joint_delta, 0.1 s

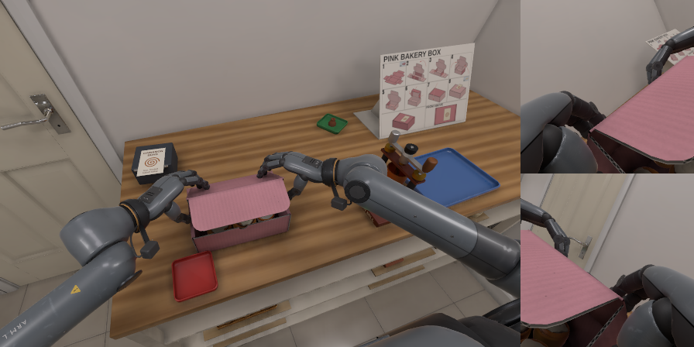R joints -8 61 -11 131 77 -28 -7, 497 -171 994, 24 50 -83, 72 49 50, 64, tips 17 7 123, 27 88 124, 6 87 125, -16 87 121. L joints 14 53 -44 129 23 -29 40, 499 26 997, 23 -49 -84, -72 50 -48, 63, tips 17 -7 124, 27 -87 125, 6 -86 124, -16 -87 121. Torso joints 712. Base. Head -17 47. Camera 125 -23 1466, 65 -19 -73, -29 -96 0

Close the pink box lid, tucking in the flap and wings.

R502500498499497497504497t501500501i500495501m500500500r500500500 L502500499499503499501499t500500500i500500500m500500500r500500500 B500500500 E500500
